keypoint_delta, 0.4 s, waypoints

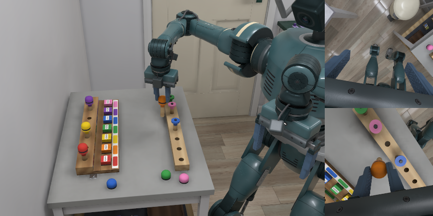R 1 670 1078, 5 99 12, 94 0 -33, 29. L 259 511 572, 0 100 0, -64 0 77, 110. Base. Camera 819, 0 55 83, 100 0 0

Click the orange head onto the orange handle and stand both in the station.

R377484431501500490486500513 L500500500 B500500500
